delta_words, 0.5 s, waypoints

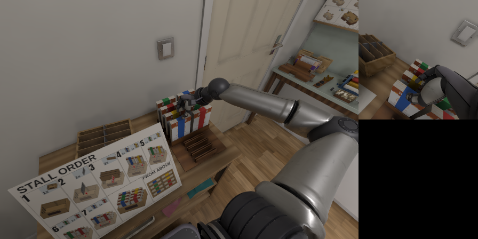R 6 439 419, -34 92 -20, -49 0 87, 18, tips 13 18 105, 13 61 105, 5 36 62, -8 34 55. Base. Head -29 49. Camera 650, 0 75 66, 100 0 0

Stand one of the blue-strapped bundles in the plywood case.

R right 1 down 35 away 1 close 6t500505500i500496500m500500500r500500499 B500500500
